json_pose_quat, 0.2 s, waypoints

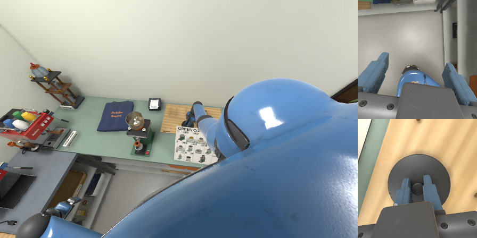R 493 -461 840, 7 33 -94, 98 -20 0, 22. L 376 386 1038, 29 18 -94, 50 -86 -1, 94. Base. Head -38 55. Camera 87 -45 1746, 45 -35 -82, -62 -79 0
{"right": {"position": [0.493, -0.461, 0.840], "rotation": [0.109, -0.763, -0.623, -0.134], "gripper": 0.022}, "left": {"position": [0.376, 0.386, 1.038], "rotation": [0.048, -0.951, -0.255, -0.167], "gripper": 0.094}, "base": [0.000, 0.000, 0.000], "head": [-0.663, 0.960]}

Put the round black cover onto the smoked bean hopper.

{"right": {"position": [0.493, -0.460, 0.858], "rotation": [0.122, -0.765, -0.617, -0.135], "gripper": 0.013}}
